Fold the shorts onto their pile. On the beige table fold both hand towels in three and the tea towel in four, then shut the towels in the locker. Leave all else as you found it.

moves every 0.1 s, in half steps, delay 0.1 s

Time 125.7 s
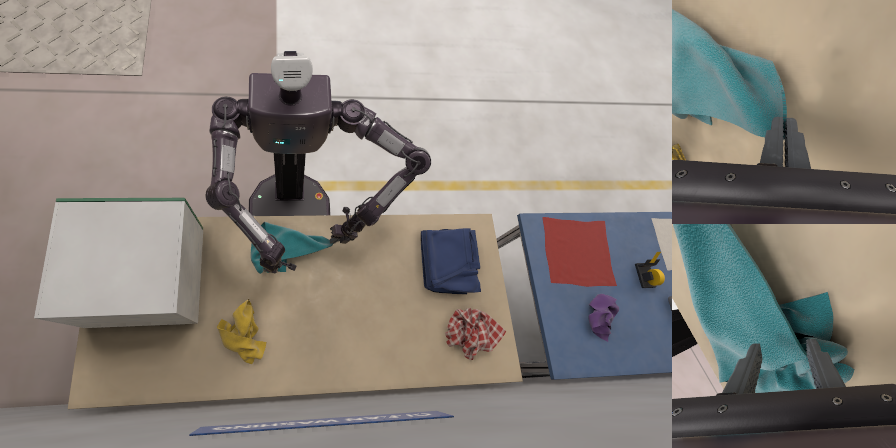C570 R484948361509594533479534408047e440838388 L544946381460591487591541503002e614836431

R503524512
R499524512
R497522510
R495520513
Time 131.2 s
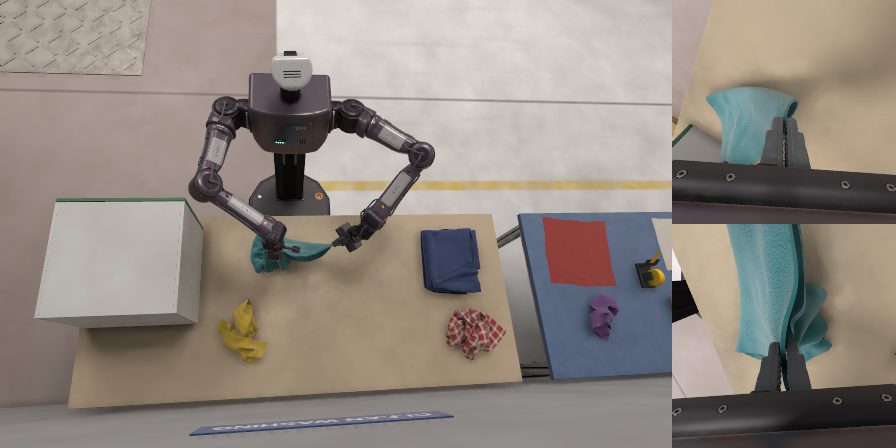C570 R483923363501599514494514401006e427819388 L544919370453588497555527421002e613821428

R495422494491494495500 L494430482482530502500
R495420494492494497500 L496426482482530500500
R497416492494494497500 L496424482484532500500
R497414490493494495500e486452517 L496422480484532502500
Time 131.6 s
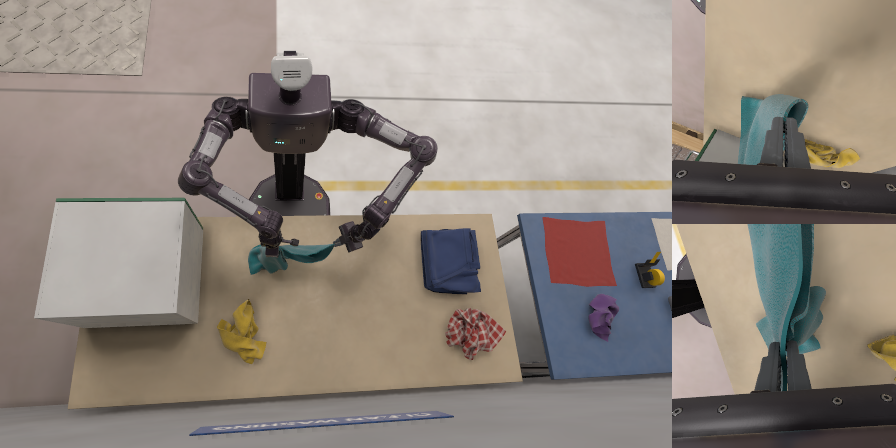C570 R482906361504600507498508400006e420810391 L544904366452587497535516408002e613816430

R497416490491494495500 L496422480484530502500
R497416492491494495500 L496420482484530502500e487462495
R497414492494494497500 L497420486484528502500e485460495
R495416492496496496500e502452520 L497422486488522499500
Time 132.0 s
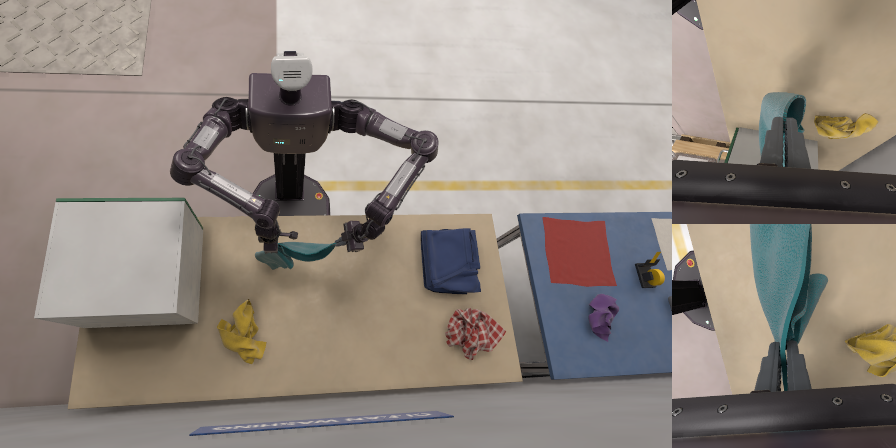C570 R482887358508600502503502400006e416800395 L543886361450587498512504401002e612808430

R497416492498498498500e510446523 L497420486494512499500
R497416490e521442526 L497418488498504500500
R499416490e527444526 L499418488
R499414490e531444529 L499416488
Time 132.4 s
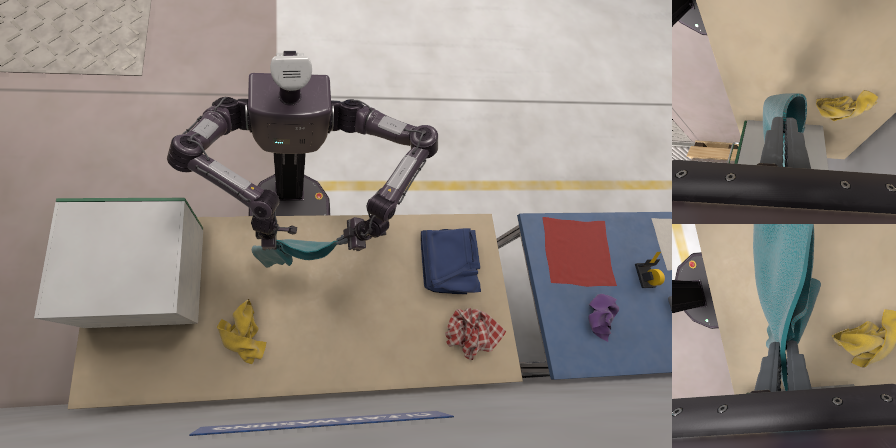C570 R482869355509600501505500400006e416788401 L543869358450586498505500400002e609801430

R499414490e535446531 L497414488
R497412490e537454529 L497412490
R497412490e543454532 L497410490
R497412488e551456531 L497410490
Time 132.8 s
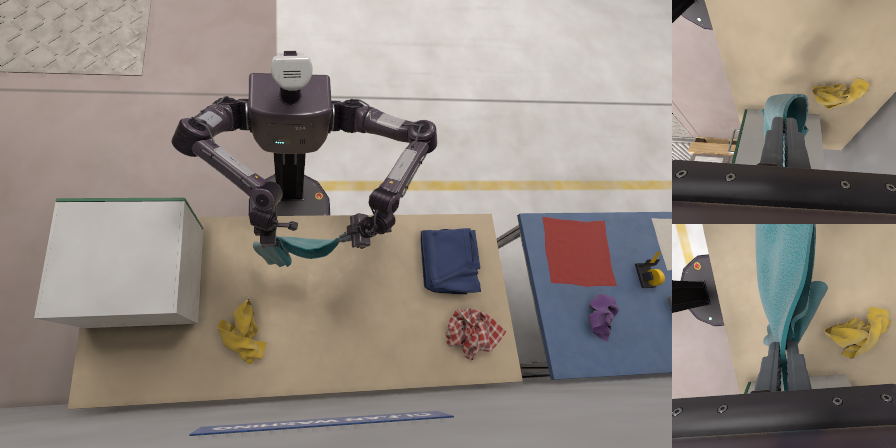C570 R482850353509600501504500400006e422776408 L544850355450586498505500400002e605793430

R499412488e557464529 L497410492
R499418490e561466532 L497414494
R500448496e546478524 L498446498
L498482502
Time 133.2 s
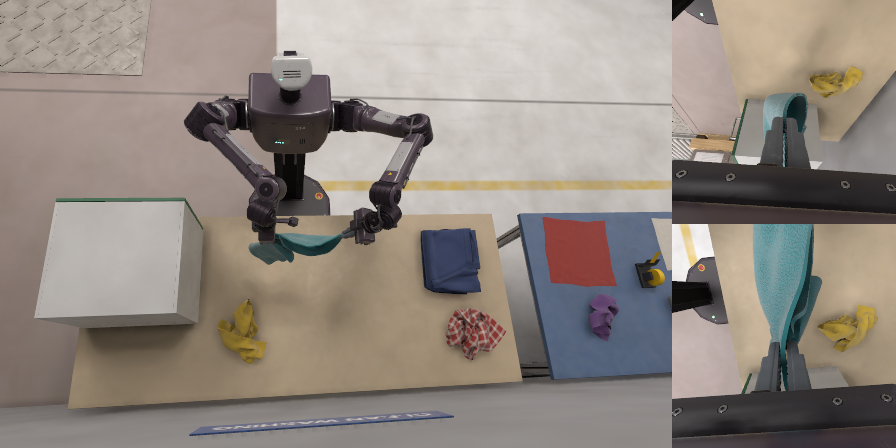C570 R483832350509600500504500400006e433767416 L543831352450586498505500400002e598783430

R496500502
L496500500
hold
hold
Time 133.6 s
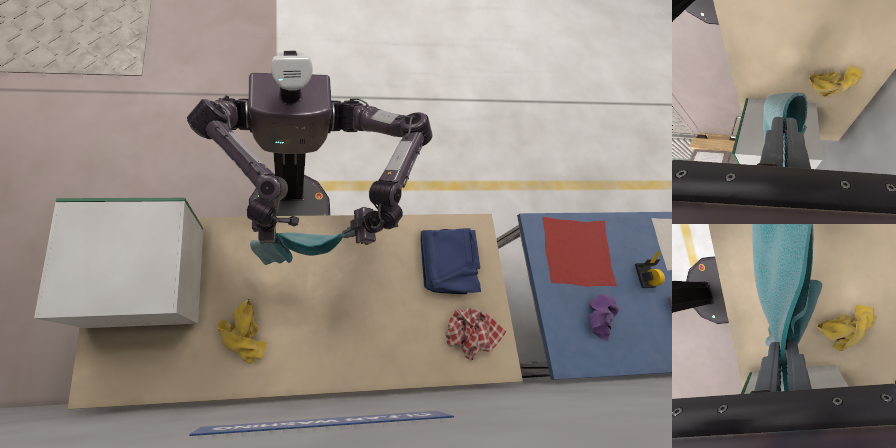C570 R483831350509600501504500400006e435766418 L544831352450586498505500400002e596782429

hold
R495500507 L497498506
hold
R496500502
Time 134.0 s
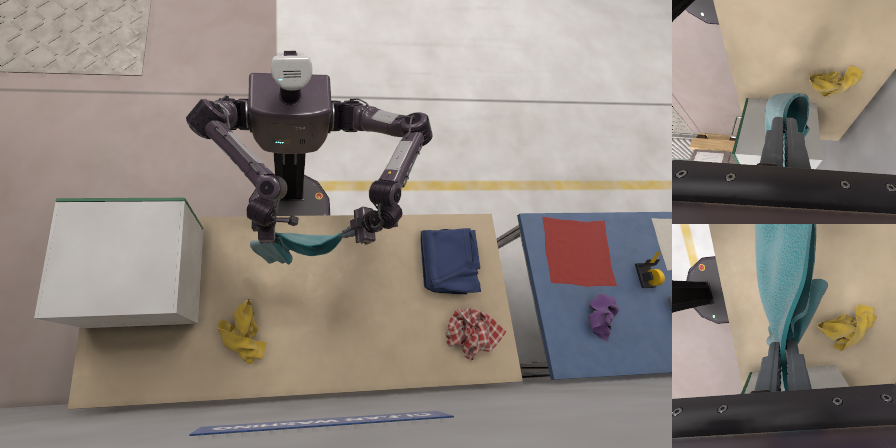C570 R482831350509600501504500400006e435766418 L544831352450586498505500400002e596782430

hold
hold
hold
hold
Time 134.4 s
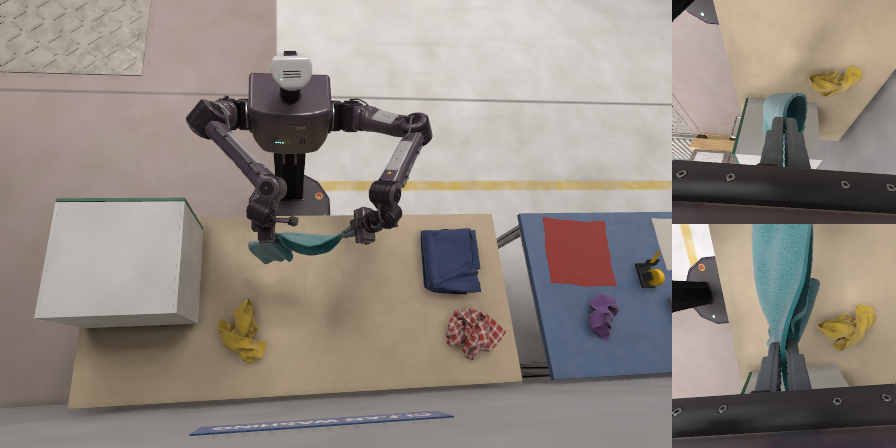C570 R482831350509600501504500400006e435766418 L543831352450586498505500400002e596782430

hold
hold
hold
hold
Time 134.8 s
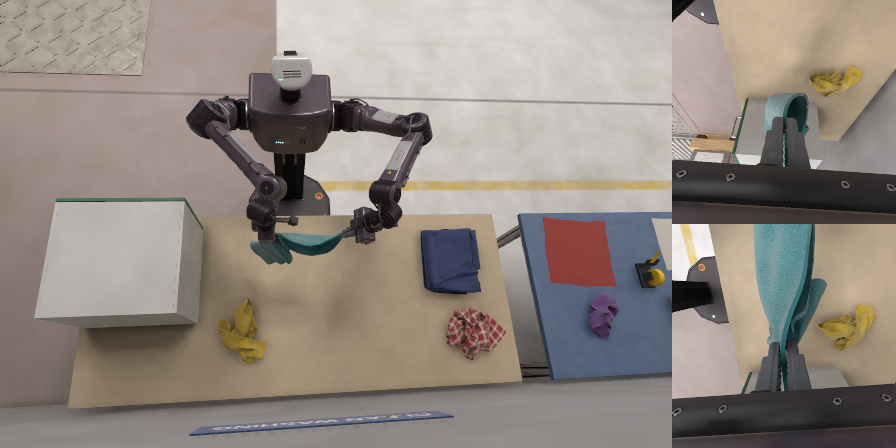C570 R482831350509600501504500400006e435766418 L543831352450586498505500400002e596782430

hold
hold
hold
hold
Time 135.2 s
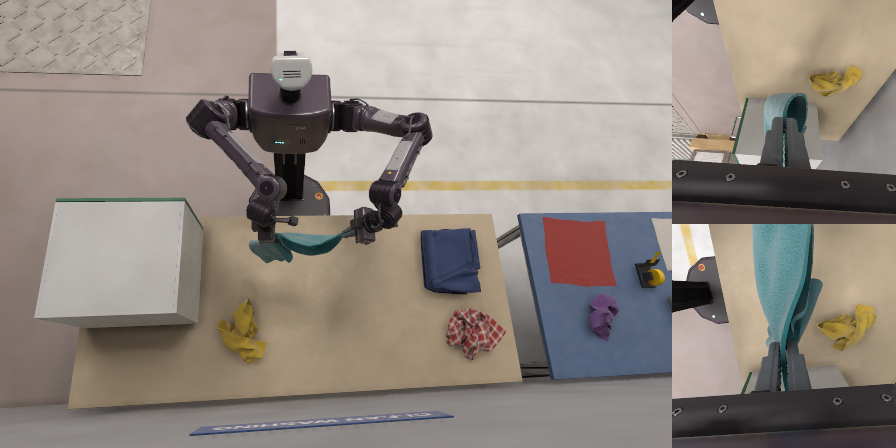C570 R482831350509600501504500400006e435766418 L543831352450586498505500400002e596782430

hold
hold
hold
hold
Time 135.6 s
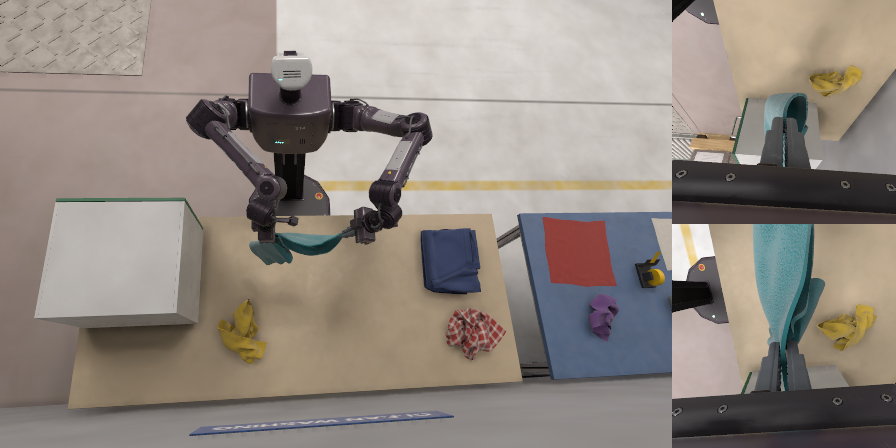C570 R482831350509600501504500400006e435766418 L543831352450586498505500400002e596782430

hold
hold
hold
hold
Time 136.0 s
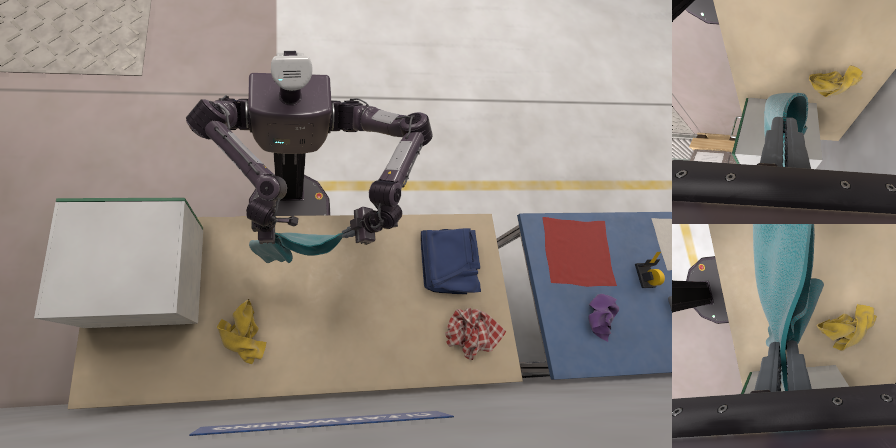C570 R482831350509600501504500400006e435766418 L543831352450586498505500400002e596782430

hold
hold
hold
hold
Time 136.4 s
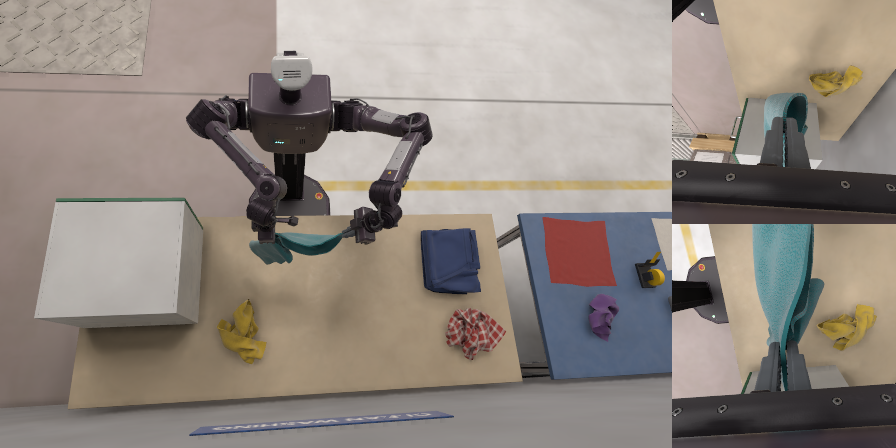C570 R482831350509600501504500400006e435766418 L543831352450586498505500400002e596782430

hold
hold
hold
hold
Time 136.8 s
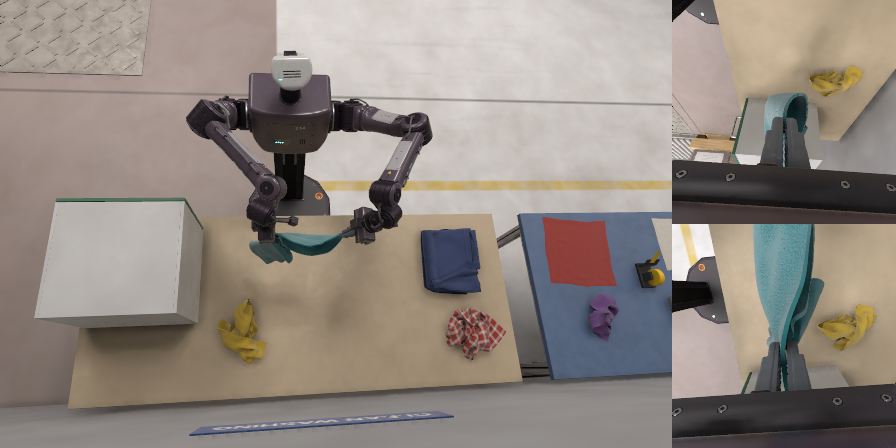C570 R482831350509600501504500400006e435766418 L543831352450586498505500400002e596782430

hold
L498496504499500512500
L500492504498500524500
L504492504499500530500
L506492503499500530500
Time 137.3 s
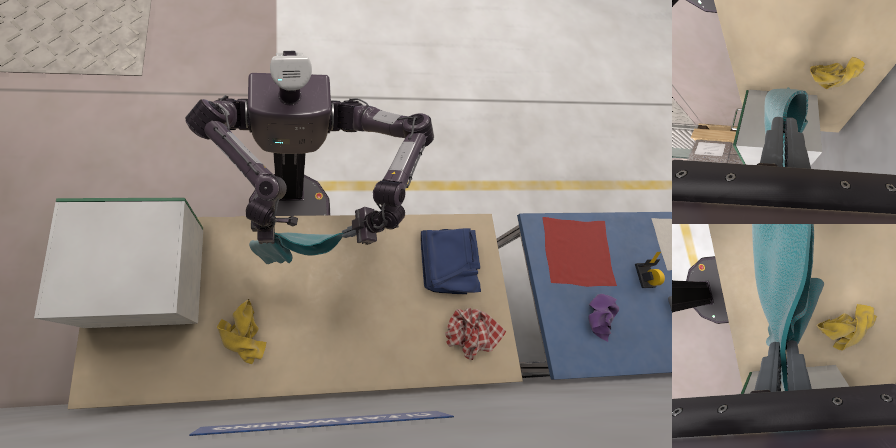C570 R482831350509600501504500400006e435766418 L543830352442582497505500400002e600786431

L504492504499500530500
L500492504499500528500
L500492504499500528500
L500492504499500530500
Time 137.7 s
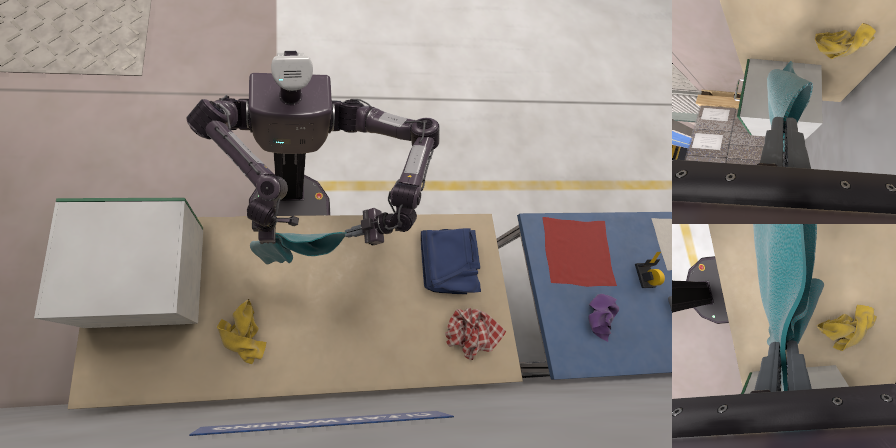C570 R483831350509600501504500400006e435766418 L545829352426567496505500400002e608795434

L502492502499500530500
L502492502499500528500
L500494504
L498496504499500506500
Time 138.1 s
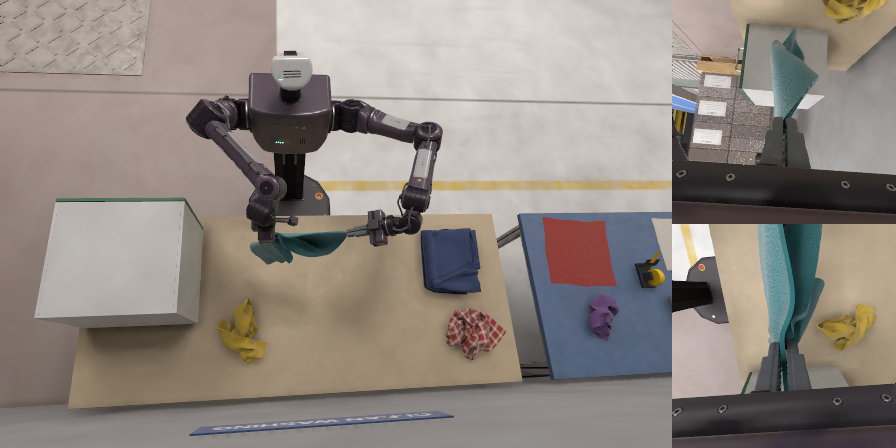C570 R482831350509600501504500400006e434766418 L546828352413549496505500400002e614805437

hold
hold
hold
hold
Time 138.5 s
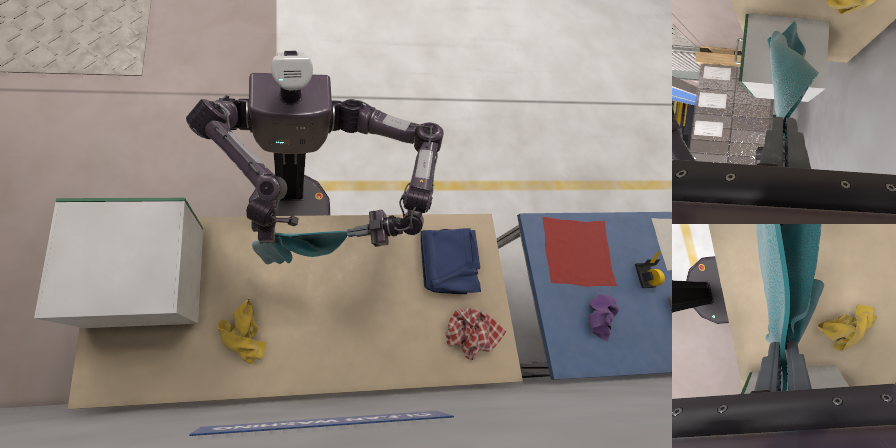C570 R482831350509600501504500400006e434766418 L546827352412546496505500400002e615807437

hold
R500498502
L498498502
hold
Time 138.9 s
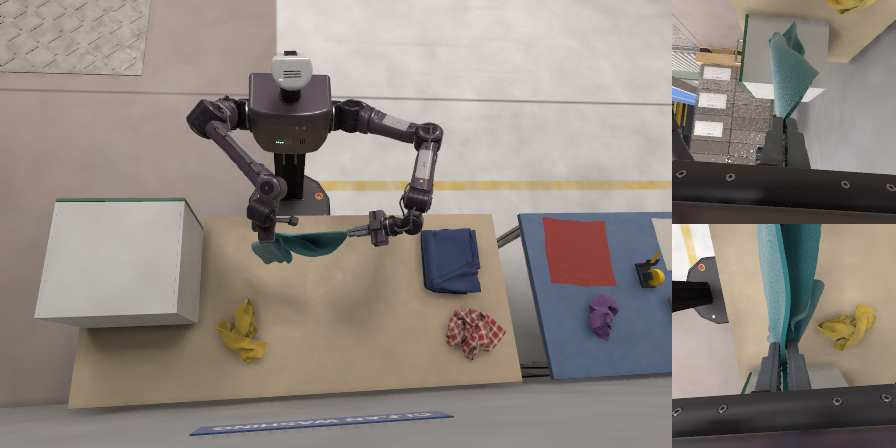C570 R483831350509600501504500400006e435766418 L546827352412546496505500400002e615807437

hold
hold
hold
hold
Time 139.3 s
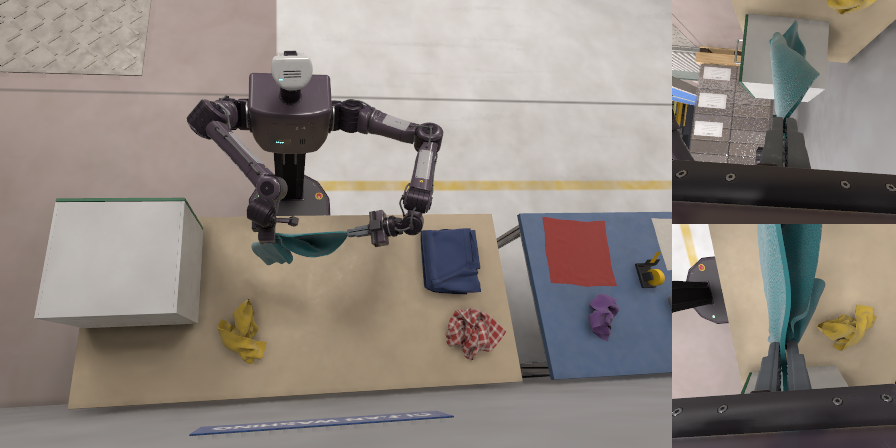C570 R483831350509600501504500400006e435766417 L546827352412547496505500400002e615806437

hold
hold
R496534522 L496532522
R496570541 L494566541
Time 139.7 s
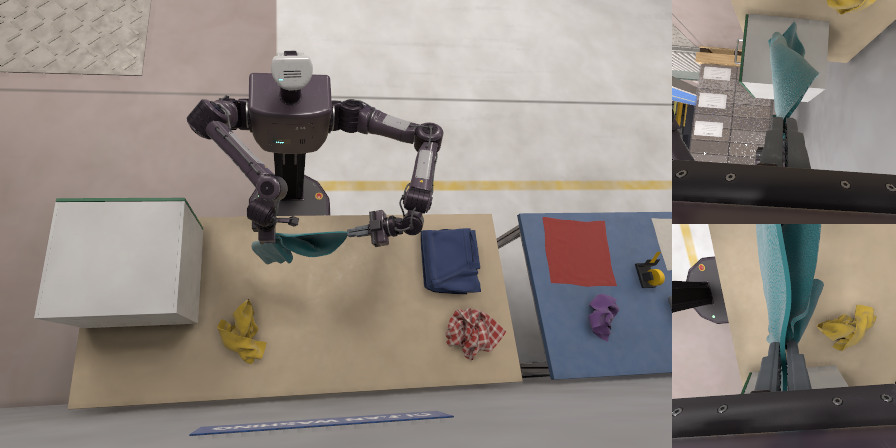C570 R483832350509600501504500400006e435766418 L546828353412547496505500400002e615806437

R494582547 L494578545
R496580543 L496576543
R497582536e464530479 L495578537
R497582530e474530480 L497580530
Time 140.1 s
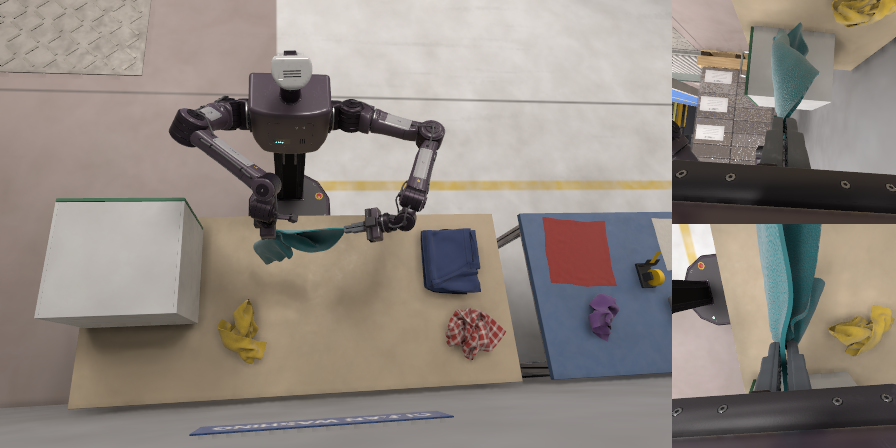C570 R482850359509600501504500400006e421772413 L545845362412546495505500400002e620815445

R496584524e482532476 L496582524
R498586518 L496580518
R496586516500500502500 L494584517
R496588516 L496584516500500502500
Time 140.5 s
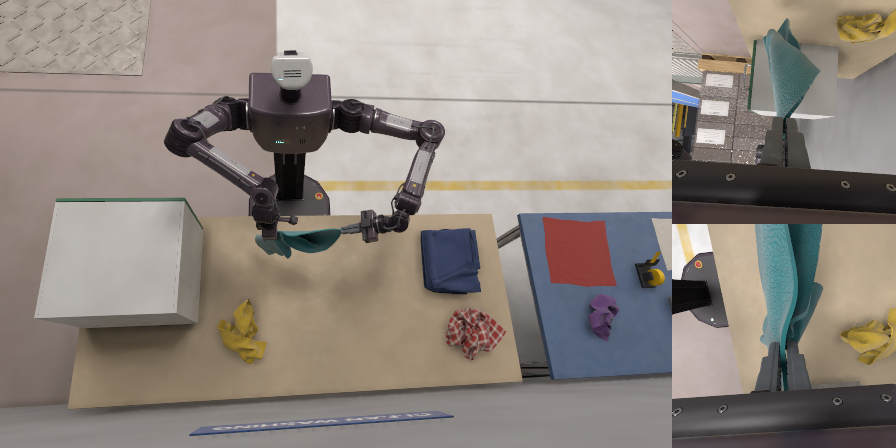C570 R482869364508600501504500400006e416778408 L545864366412546496505500400002e622820449

R498588516 L496584516
R497588514498500502500e511536471 L495586515498500502500
R497588512e517536472 L495584513
R497590510e517542470 L497584510500500502500
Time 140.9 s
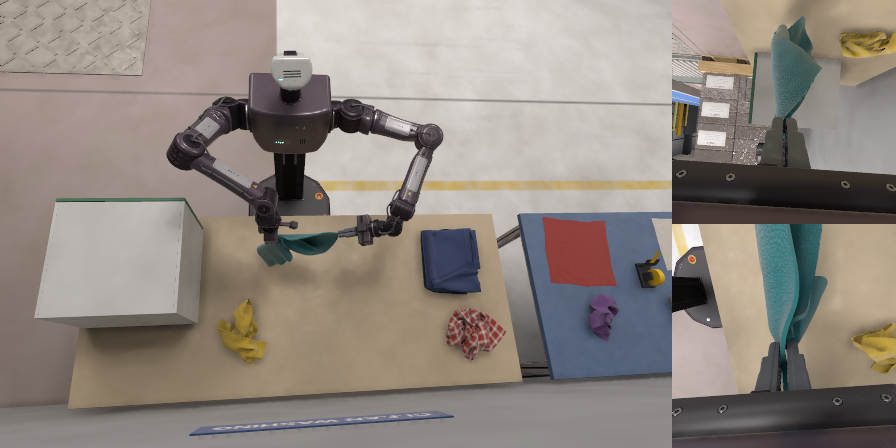C570 R482889366507600501504500400006e417787402 L544883369411545496504500400002e622825448

R497588508500500500490 L497582506
R496584504500500502500e515556468 L496580504
R496584500e513566469 L498576502498500502500
R498582496498500502500e515566472 L498574496
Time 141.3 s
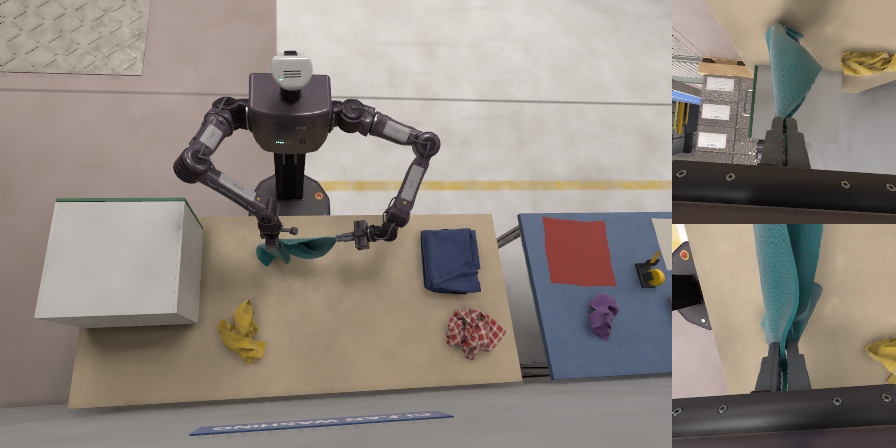C570 R482909367505600501504501400005e420797395 L544901370410544496504500400002e620829444

R499580488e516574474 L497572488500500502500
R498580482498500502500e520572478 L496570480500500502500
R498580474e532564481 L497570472500500502500
R499578464498498502500e533568485 L497568466498500504500
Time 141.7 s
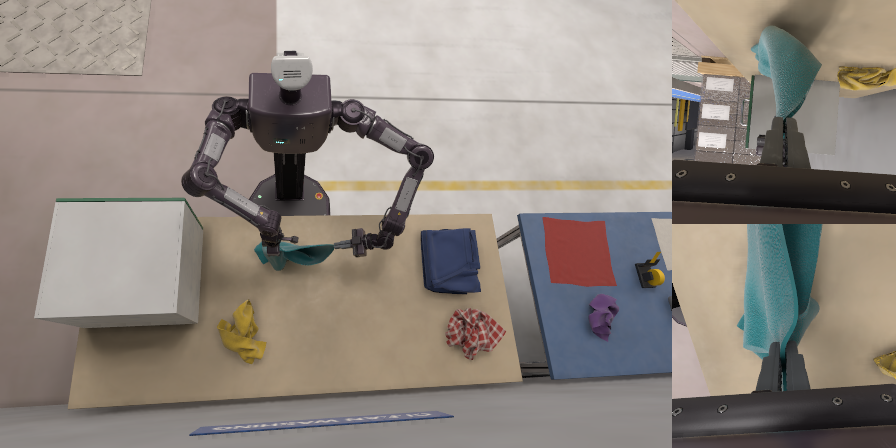C570 R482927364504600501504500400005e423812390 L544918366409542497504500400002e616836435

R500578458498498502500e533574487 L496566458
R500578454e541574492 L496568454500498502500
R499574448498500502500e548578497 L497564446500498502500
R499570446e551584503 L497560446
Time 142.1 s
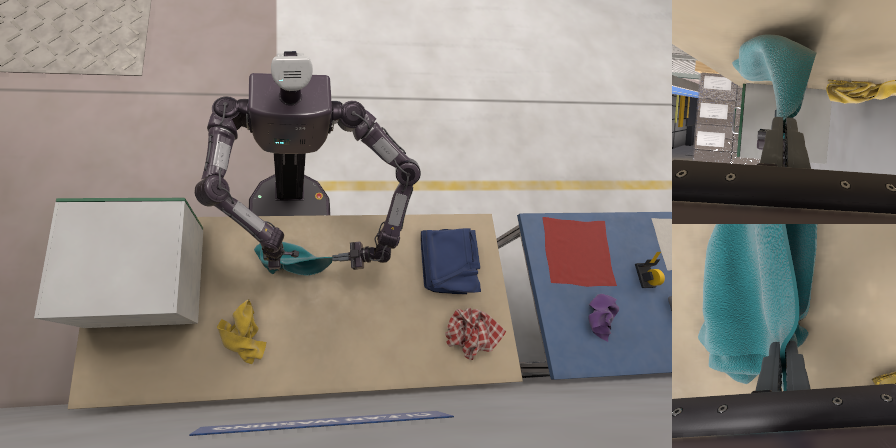C570 R482945353502600500505500400005e431827388 L544933356408539496504500400002e607847425

R498554456e547570506 L496544456498500502500
R499538468e543552508 L497532468
R498530474498500502500e549542509 L498524474
R498530476 L498522474
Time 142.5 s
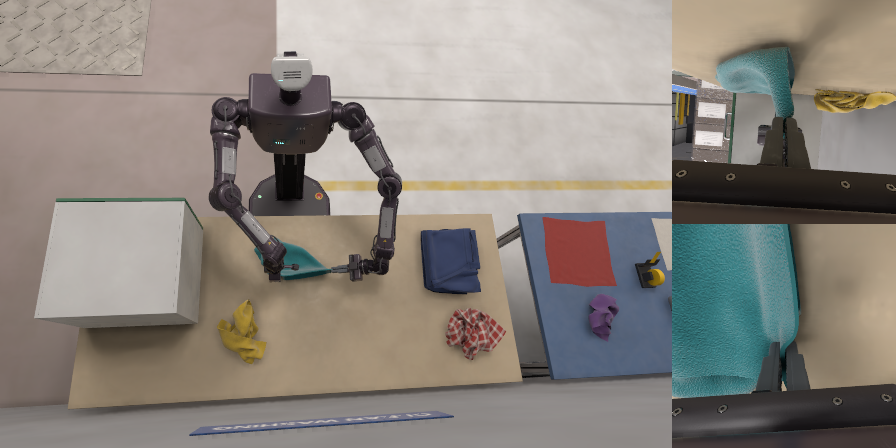C570 R483957344501600500504500400005e439841389 L544943346407538496504500400002e592859416

R500524480 L498518480500498500500
R499510490 L495506492
hold
hold
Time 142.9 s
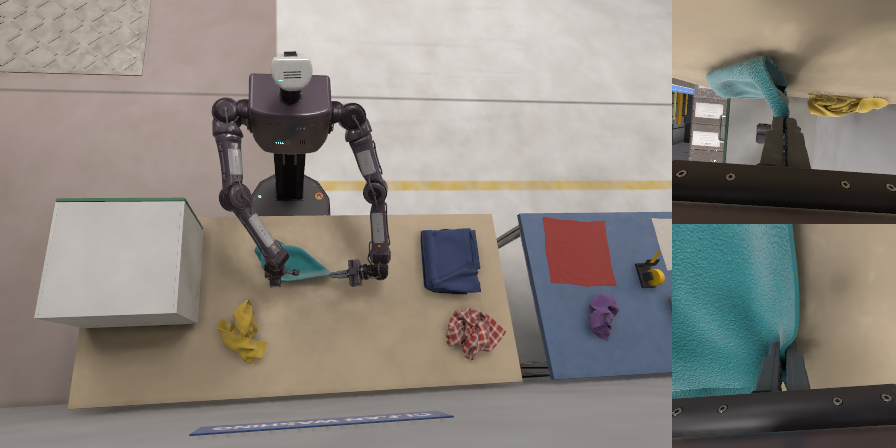C570 R483961340500600500504500400005e447847391 L543946342407537496505500400002e579867413

R498498504
hold
hold
hold
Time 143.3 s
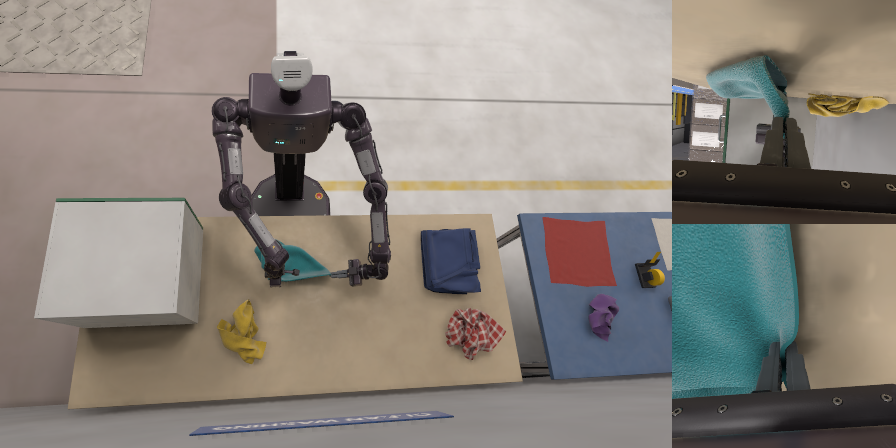C570 R483961340500600500504500400005e447847391 L544946342407537495505500400002e579867413

hold
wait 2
R496498502500500500511
hold
hold
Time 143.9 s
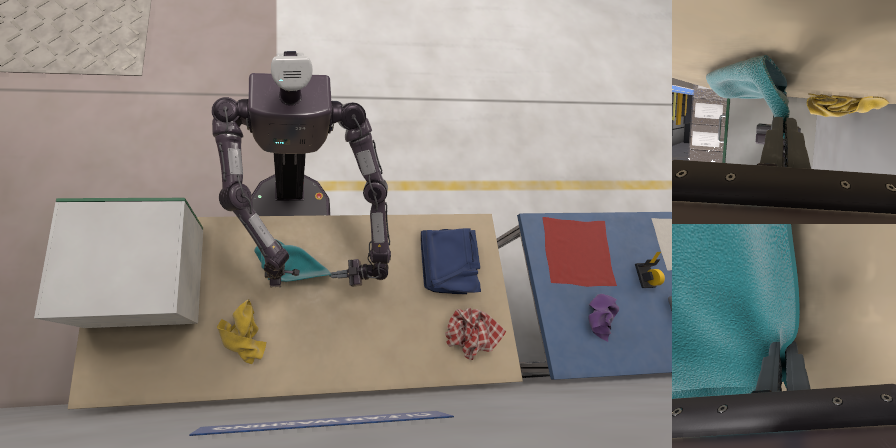C570 R483961340500600500504500400005e447847391 L543946342407537496505500400002e579867413

hold
hold
hold
hold
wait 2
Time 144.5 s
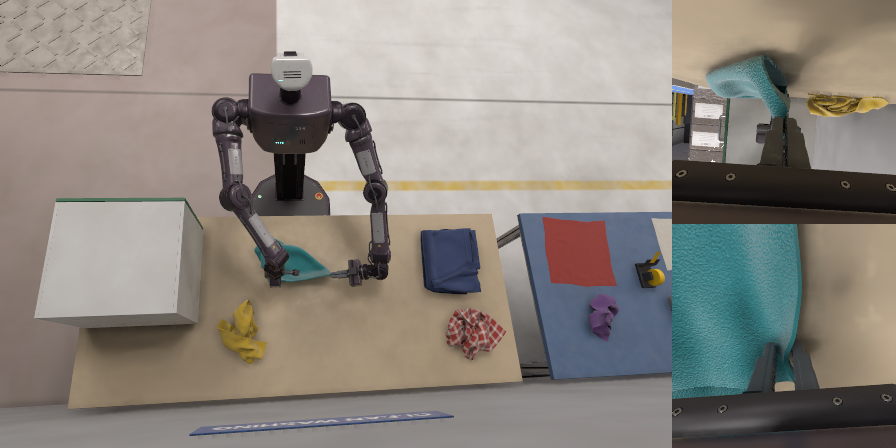C570 R483961340500600500504500400016e447847391 L544946342407537496505500400002e579867413

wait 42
R494496505
R492494503
R488492501
R488492501e498508502
Re501510506
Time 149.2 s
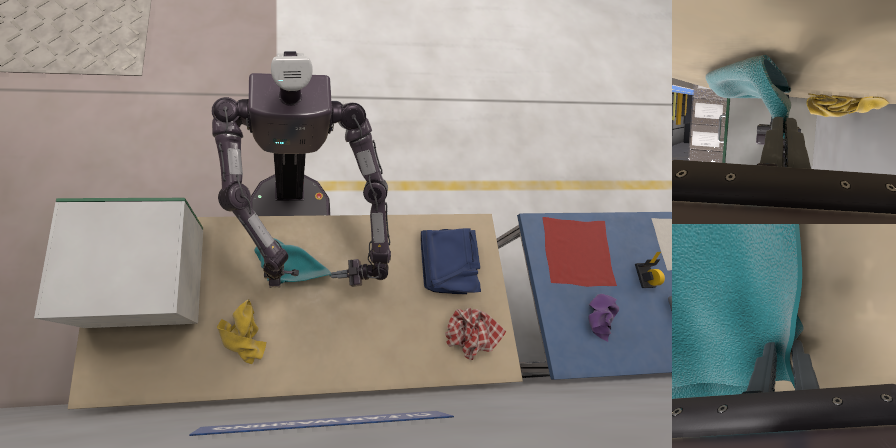C570 R482960339500600500505500400016e446847391 L544946342407537496505500400002e579867413

R494496505
hold
hold
hold
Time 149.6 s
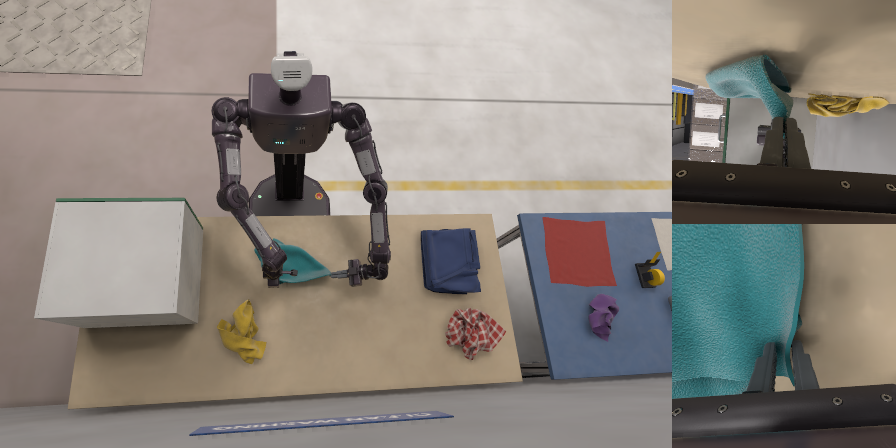C570 R481960339500600500504500400016e445847391 L543946342407537496505500400002e579867413

hold
R498498504500500500492
hold
R497498506
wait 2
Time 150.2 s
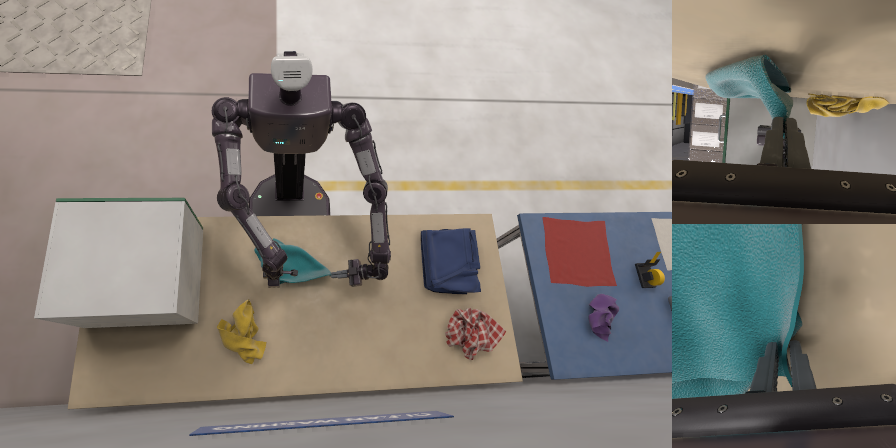C570 R481960339500600500505500400006e445847391 L544946342407537496505500400002e579867413

R496498504500500500503
R496498504500500500495
hold
R499498506
hold
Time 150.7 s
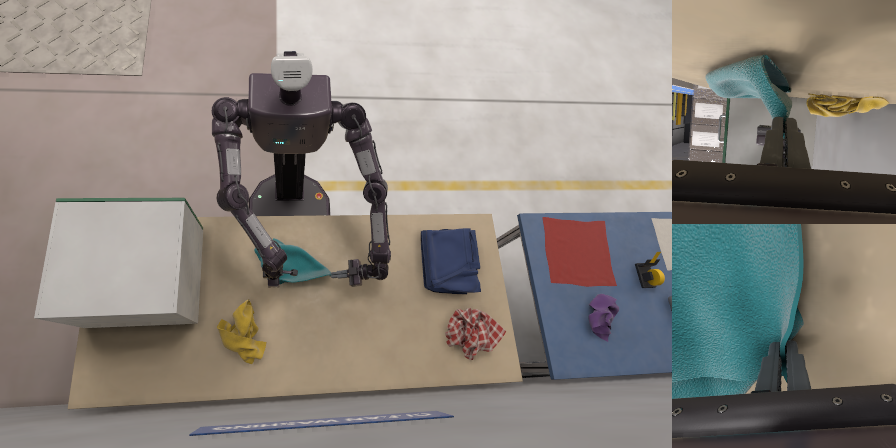C570 R481960339500600500505500400006e445847391 L544946342407537496505500400002e579867413

hold
hold
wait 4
R497474510500500498500 L499476510
R498448516 L500456516500500498500
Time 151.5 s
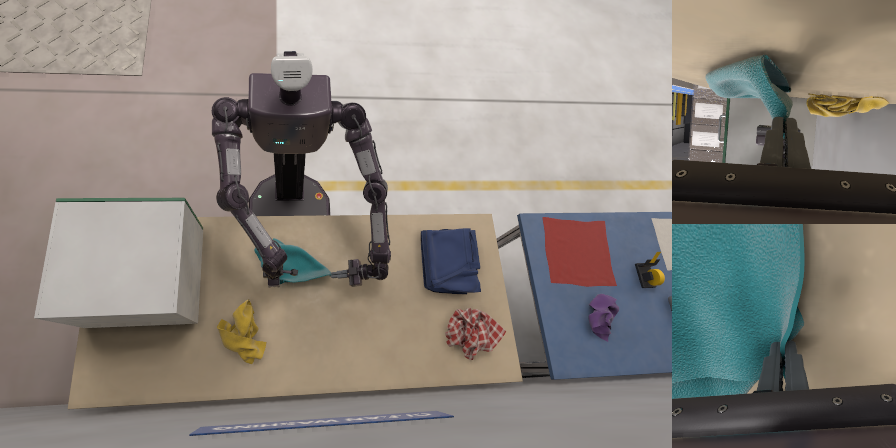C570 R481960340500600500505500400003e445847391 L544946342407537496505500400002e579867413

R496436516500500498500 L502446522
R498428520 L502438524500502496500
R496414522500500496500 L504424522500502496500
R496404522 L502418522500500496500
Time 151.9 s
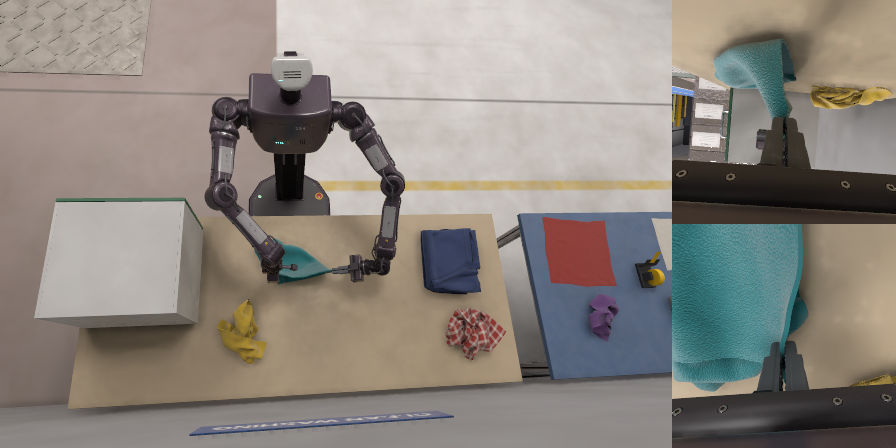C570 R481947343502600500505500400003e435838388 L544936345408539495505500400002e596854417

R496402520502500496500e464442501 L502416522500500496500
R498404518e476442504 L502414518502502496500
R499404514502500498500 L501412512502502496500
R499404508502500498500 L501414510
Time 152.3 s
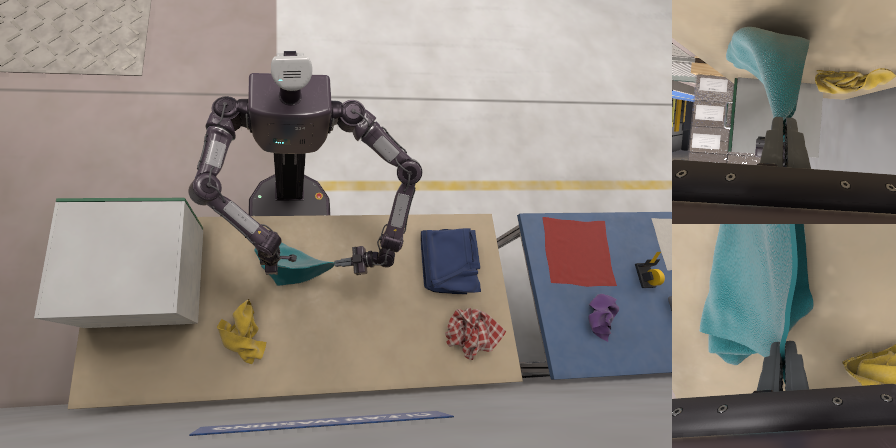C570 R481926347504600500505499400003e424824388 L545918349409542495505500400002e608840423

R498402502 L501412506500500498500e520464518
R498402502500500498500e495446509 L498410504e516470519
R496402504e499434512 L498408502500502498500e511470511
R496402504502500498500e508424517 L498406502
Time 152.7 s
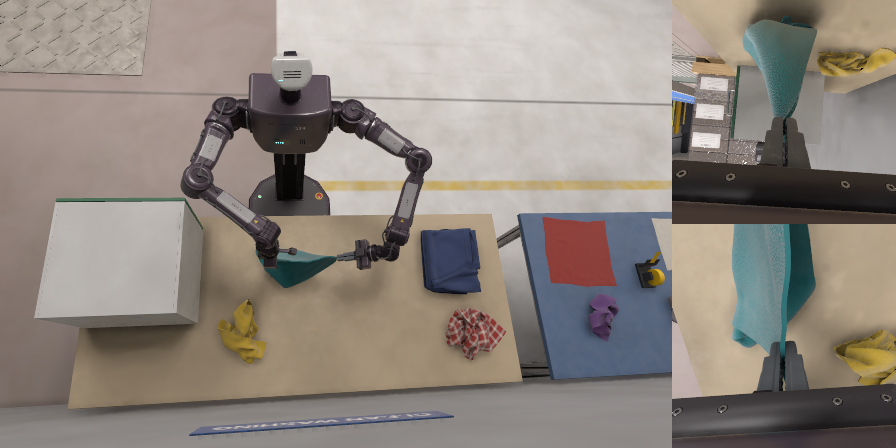C570 R481905347506600500504499400003e420813391 L546899350410544495505500400002e613830429

R496402502e512430519 L498406504
R498402502e514434521 L498408504
R498402504e518432524 L498406502500500498500
R498402502500500498500e521432530 L498404502
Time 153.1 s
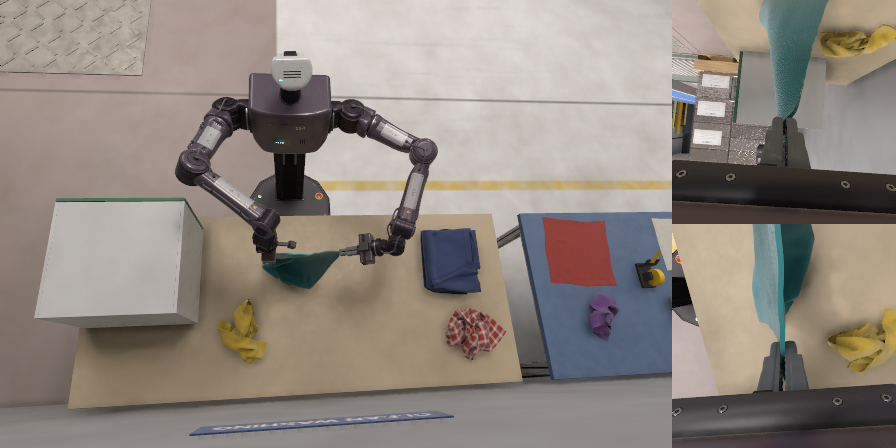C570 R481883347507600500504500400003e420797395 L546879350411545496505500400002e616823433

R498402502e521442528 L496404502
R496402502e527444530 L496402502
R496402502e533446533 L498400502500502498500
R498402502e540446536 L498400502
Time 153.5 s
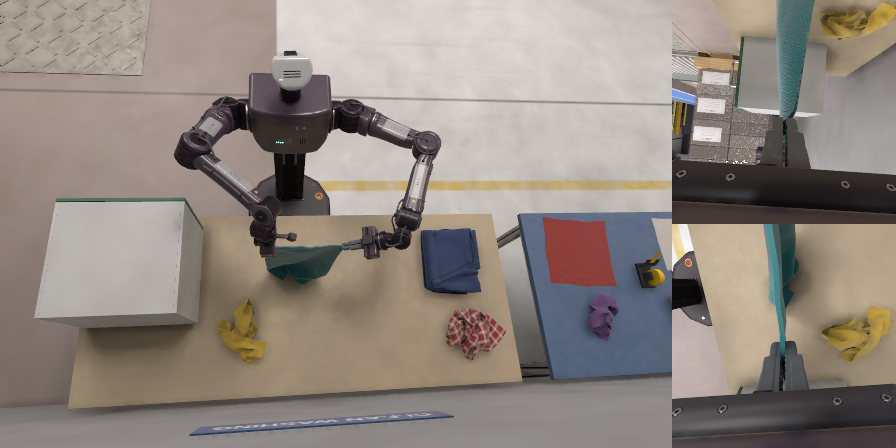C570 R481862347508600500504500400003e423783403 L546858350411545496505500400002e617817436

R498402502500500498500e544448538 L498400502
R498400504e550450541 L498398502
R496402504e558458541 L498398502500500498500
R496430502e549474526 L496426502
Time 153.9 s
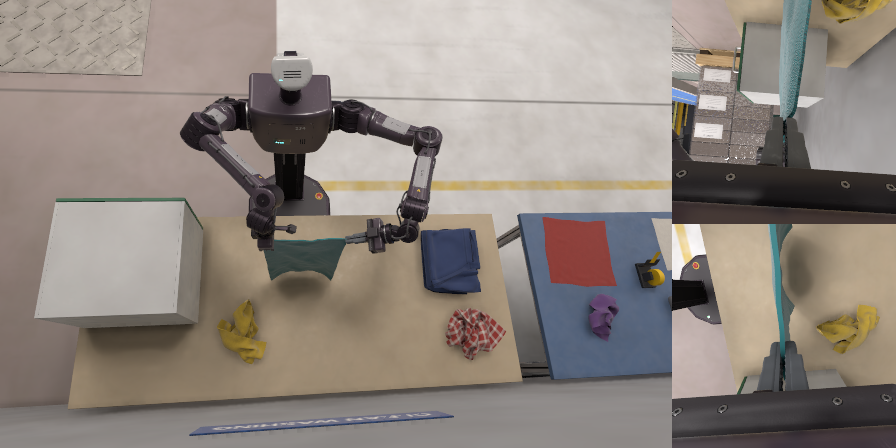C570 R481840347509600500505500400003e431771412 L546837350411546496505500400002e615809436

R496472502 L496470502
hold
hold
R498502502
